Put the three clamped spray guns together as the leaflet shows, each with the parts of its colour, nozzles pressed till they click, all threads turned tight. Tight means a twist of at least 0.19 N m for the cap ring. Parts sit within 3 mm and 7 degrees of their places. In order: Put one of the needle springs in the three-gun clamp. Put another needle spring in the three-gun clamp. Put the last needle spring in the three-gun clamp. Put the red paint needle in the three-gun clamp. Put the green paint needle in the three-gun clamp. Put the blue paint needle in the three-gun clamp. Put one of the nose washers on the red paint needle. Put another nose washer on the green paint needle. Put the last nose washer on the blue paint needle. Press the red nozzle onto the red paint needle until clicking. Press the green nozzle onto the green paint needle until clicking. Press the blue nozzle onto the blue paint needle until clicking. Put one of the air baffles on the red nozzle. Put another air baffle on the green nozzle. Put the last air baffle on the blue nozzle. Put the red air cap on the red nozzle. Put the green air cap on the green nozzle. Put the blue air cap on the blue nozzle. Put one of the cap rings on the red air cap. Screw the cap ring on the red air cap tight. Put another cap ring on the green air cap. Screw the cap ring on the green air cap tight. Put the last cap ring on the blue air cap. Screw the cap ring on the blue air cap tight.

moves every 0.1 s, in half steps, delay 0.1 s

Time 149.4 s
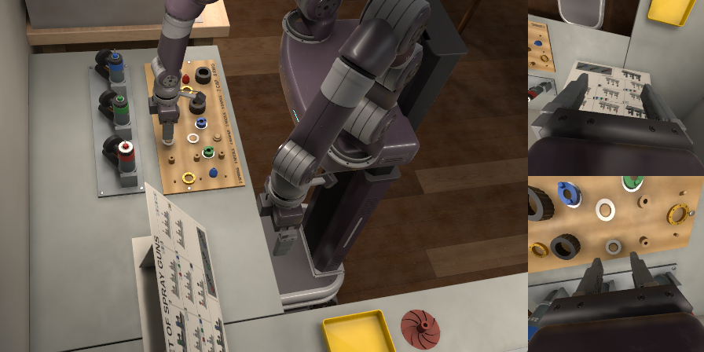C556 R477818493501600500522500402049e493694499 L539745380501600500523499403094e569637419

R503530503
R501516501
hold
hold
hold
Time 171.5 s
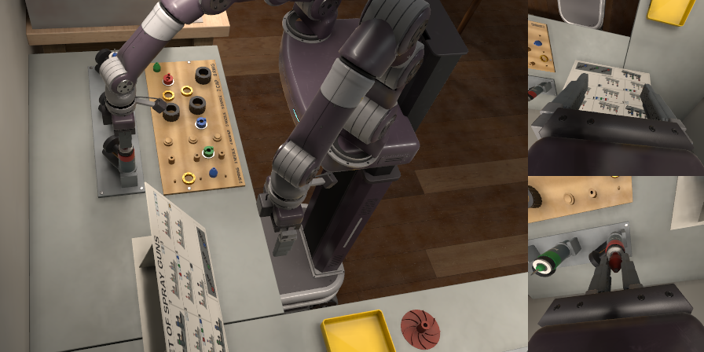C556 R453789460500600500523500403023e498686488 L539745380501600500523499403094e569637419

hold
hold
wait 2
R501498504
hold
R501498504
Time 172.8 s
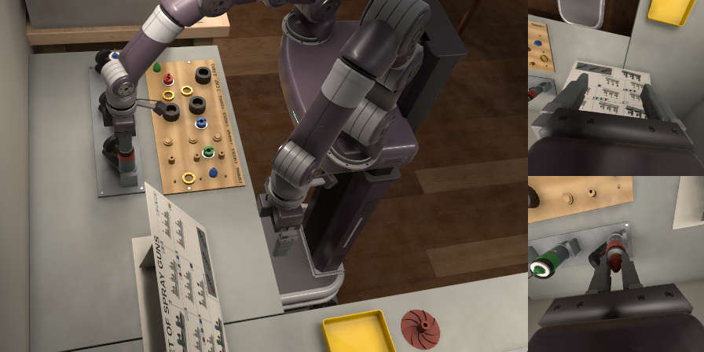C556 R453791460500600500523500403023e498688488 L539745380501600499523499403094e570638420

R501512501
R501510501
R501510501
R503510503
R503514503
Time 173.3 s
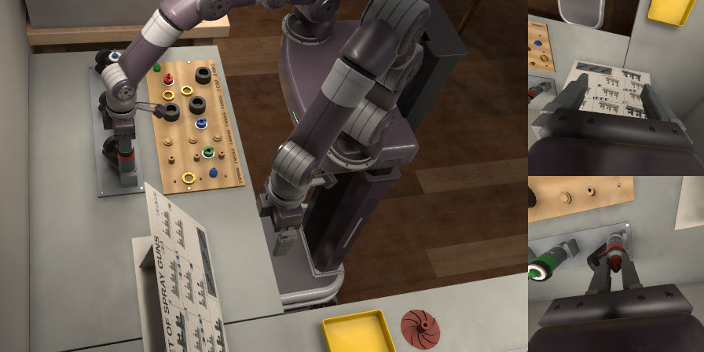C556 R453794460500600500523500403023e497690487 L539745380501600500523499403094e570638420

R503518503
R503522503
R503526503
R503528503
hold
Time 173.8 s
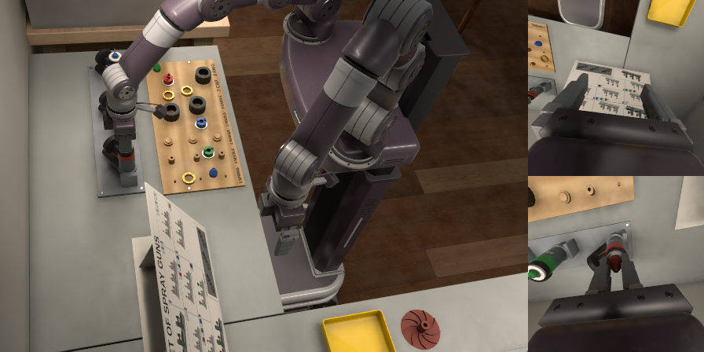C556 R453794460499600500523500403023e497691487 L540744381501600499523499403094e570638419

R503520503
R503512503
R503504503
R503496503
R503494503
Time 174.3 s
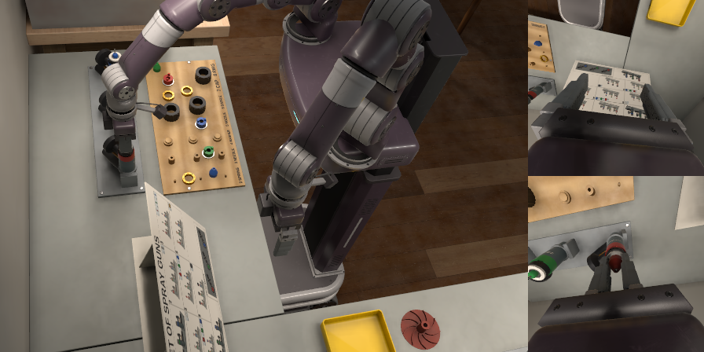C556 R453794460499600500523500403023e497690487 L539745380501600500523499403094e570638420

hold
hold
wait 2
R503498503
hold
hold
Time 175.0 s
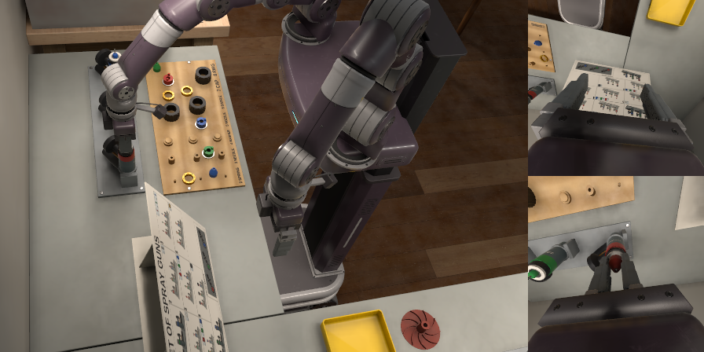C556 R453794460500600500523500403023e497690487 L539745380501600500523499403094e570638420

hold
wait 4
R501498501500500500515
hold
hold
hold
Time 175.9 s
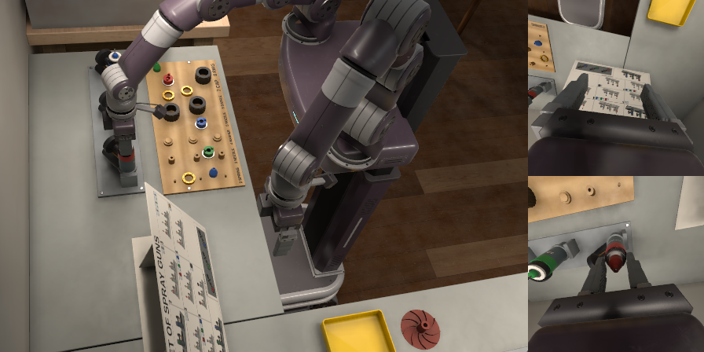C556 R453794460500600500523500403038e497690487 L539745380501600500523499403094e570638420

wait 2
R503480503
R503460509
R505444528
R507438551
R508450578
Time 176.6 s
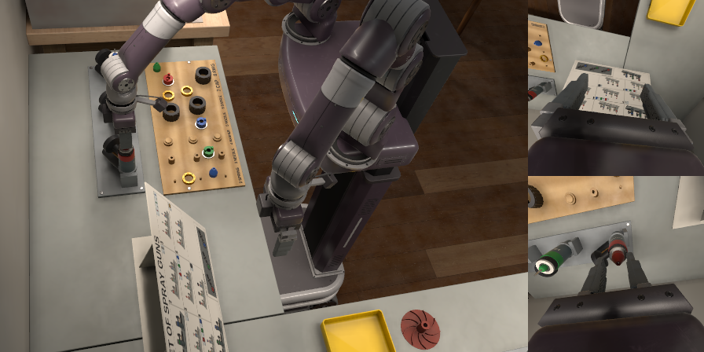C556 R453786463499600500523500403038e499680492 L539745380501600500523499403094e570638420

R510468601
R510488612
R510502612
R510512612
R511516611
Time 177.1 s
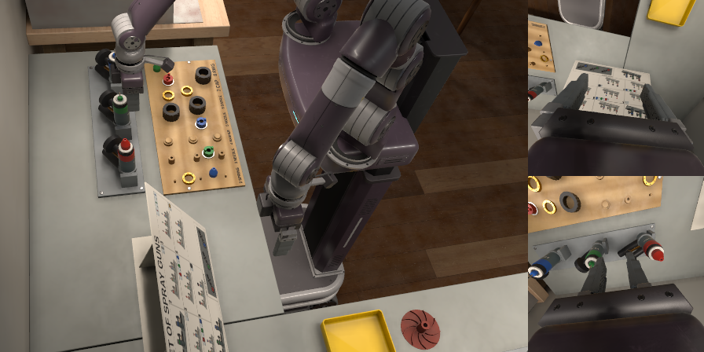C556 R455781490500600500523500403038e499671507 L539745380501600500523499403094e570638419

R510522612
R510526609
R511530608
R510534606
R510538606
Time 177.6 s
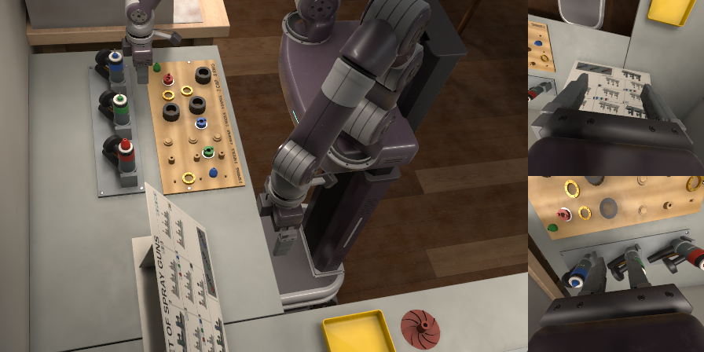C556 R457787518500600499523499403038e496672524 L539745381501600500523499403094e570638419

R508542605
R510546604
R510548601
R510554598
R509560594
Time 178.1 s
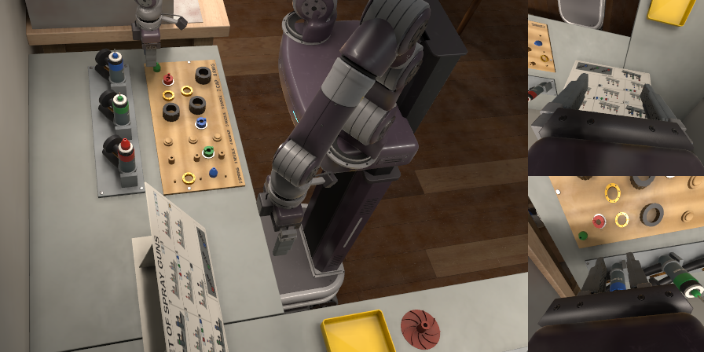C556 R460800545500600499523499403038e493682541 L539745381501600500523499403094e570638420

R508566584
R507568571
R504562548
R503550527
R501532510
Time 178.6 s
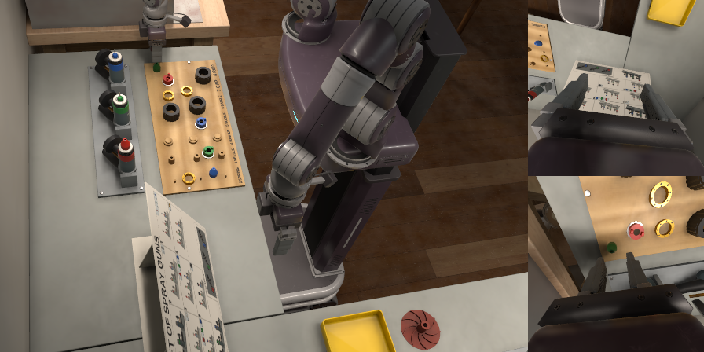C556 R461817563500600499523499403038e491698553 L539744381501600499523499403094e570638420

R501518501
R501506499501502501500
hold
hold
hold
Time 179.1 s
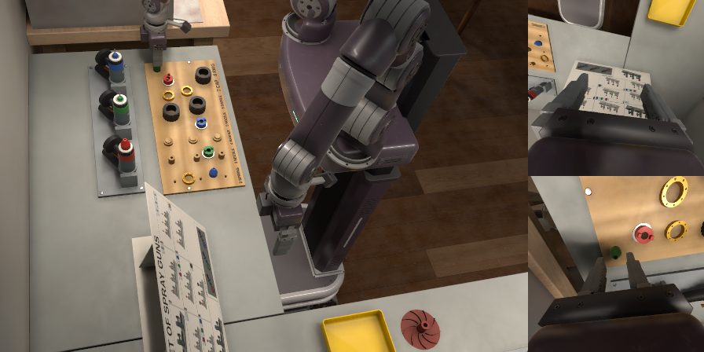C556 R461820563500600500522500402038e490700553 L539745381501600499523499403094e570638420

hold
hold
R501498499
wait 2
R503510500
R503524500
R503534500
R503536500
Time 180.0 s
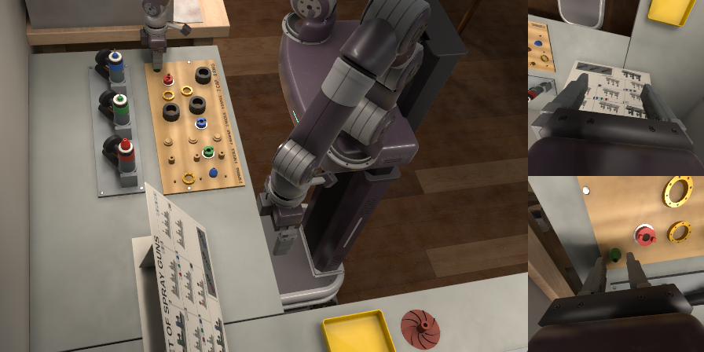C556 R461825563500600500522500402038e490704553 L539744381501600499523499403094e570638420

R503528500
R501520501
R503510500
R503504500
hold
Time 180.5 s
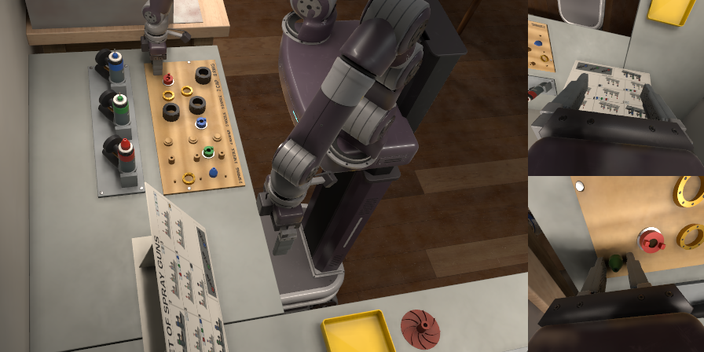C556 R461830563500600500522500402038e489709553 L539744381501600499523499403094e570638420

hold
R500498500500500500472
hold
hold
hold
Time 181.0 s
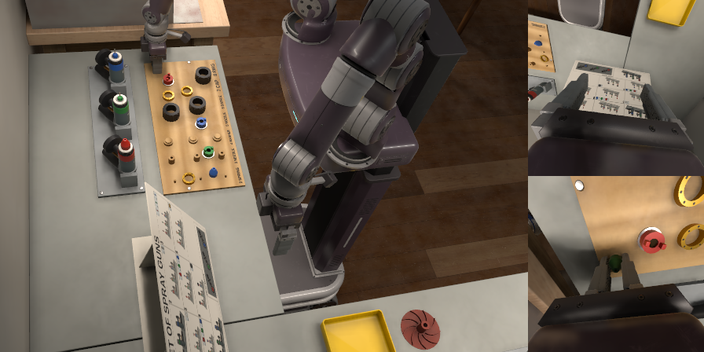C556 R461830563500600500522500402023e489709553 L539745381501600499523499403094e570638420

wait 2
R503480497
R502462496
R499438490
R498418480
R494406464
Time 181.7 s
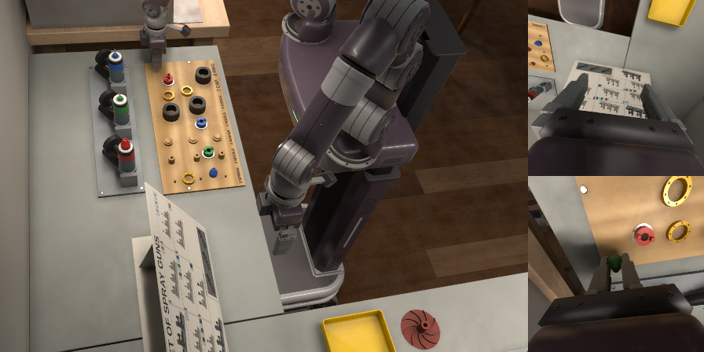C556 R461818561499600500522500402023e490698551 L539744381501600499523499403094e570638420

R490406449
R486412436
R484420427
R481428419
R478436413
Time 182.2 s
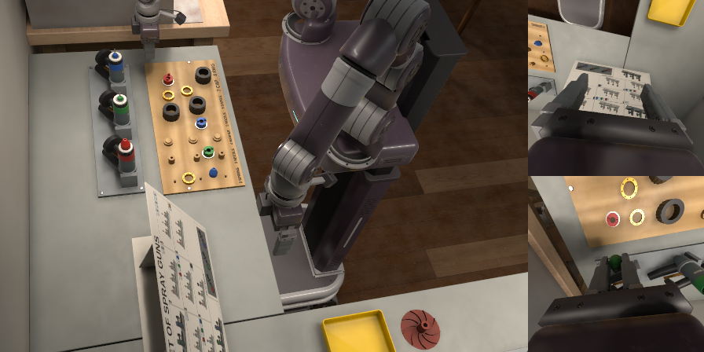C556 R456796544500600501522501402023e493679538 L539745381501600499523499403094e570638420

R477442409
R476448405
R476456402
R476464399
R475474397
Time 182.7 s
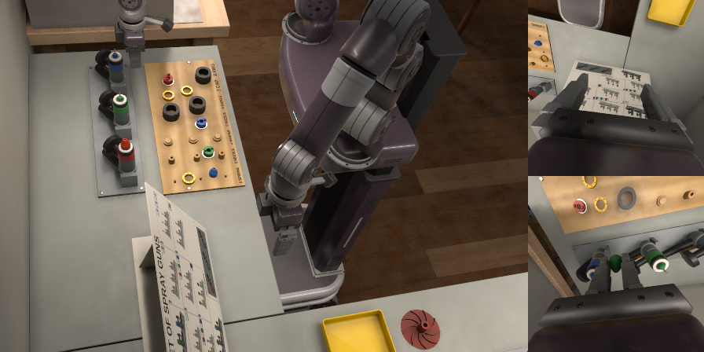C556 R450784519500600501522501402023e495673522 L539745381501600499523499403094e570638420

R473482399
R477498412
R484514430
R490528460
R498534486
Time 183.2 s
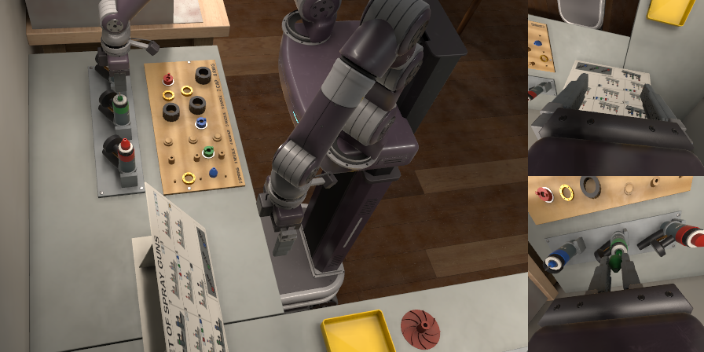C556 R444785499500600501522501402023e493679510 L539745380501600500523499403094e570638420

R501528499
R501518501
hold
hold
hold
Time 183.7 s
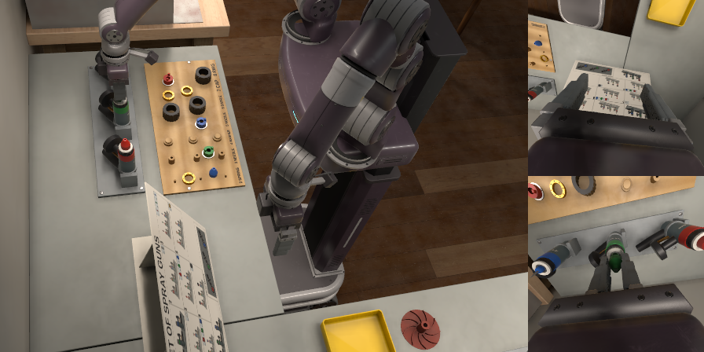C556 R444789498500600500522500402023e492682510 L539745380501600500523499403094e570638420

hold
hold
R501498504
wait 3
R501504501
R501512501
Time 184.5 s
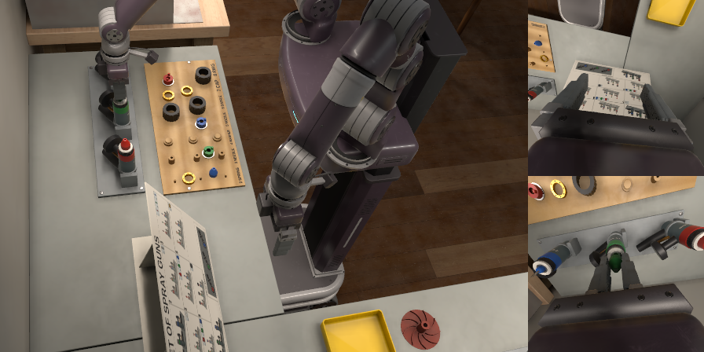C556 R444790499500600500522500402023e492683510 L539745380501600500523499403094e570638420

R501514501
R501512501
R501508501
R501508501
R501510501
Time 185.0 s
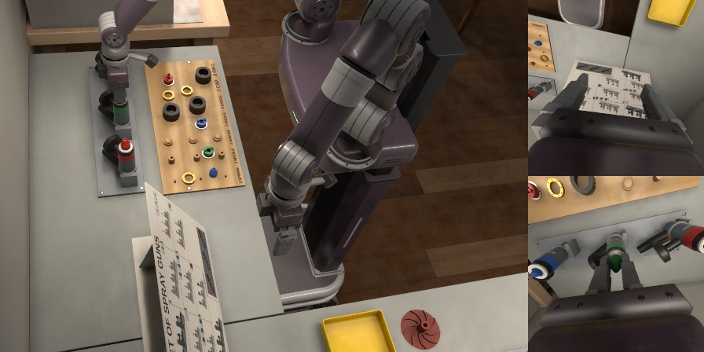C556 R444793499500600500522500402023e491685510 L539745380501600500523499403094e570638420

R501512501
R503514500
R503518500
R504522502
R504526502
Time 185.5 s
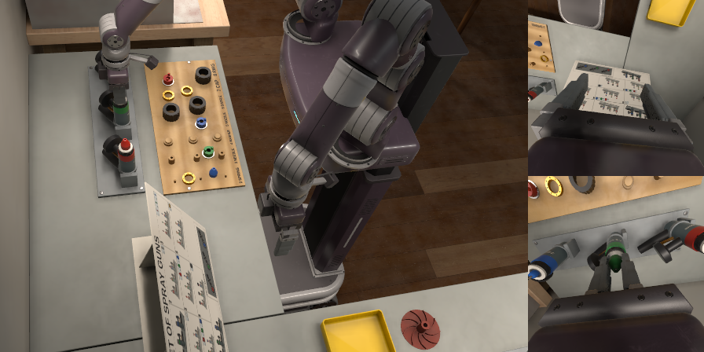C556 R444794499499600500522501402023e490686510 L540744381501600500523499403094e570638419

R503528503
R501526501
R501520501
R501512501
R503504500
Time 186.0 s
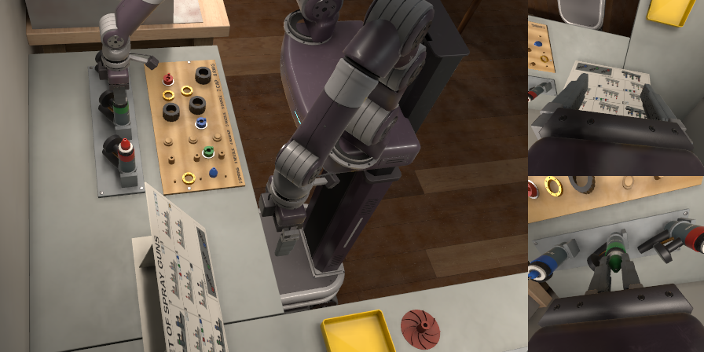C556 R444794499499600500522500402023e490686510 L540745381501600500523499403094e570638419

R503496500
R503494500
hold
hold
hold
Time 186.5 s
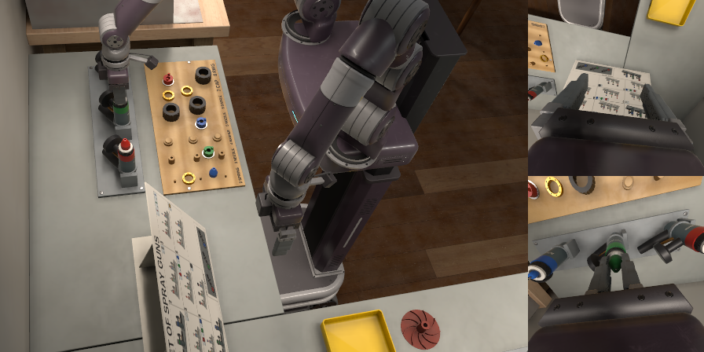C556 R444794499500600500522500402023e491685510 L539745381501600499523499403094e570638420

hold
R503498500
hold
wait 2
R501498501500500500500
hold
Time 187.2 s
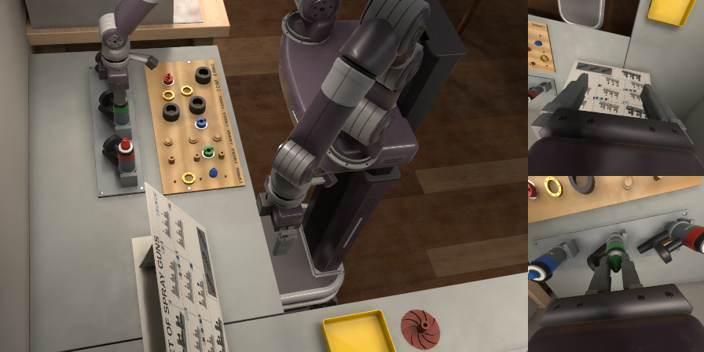C556 R444794499500600500522500402023e491686510 L539745381501600500523499403094e570638420

hold
hold
R503498500500500500515
hold
hold
hold
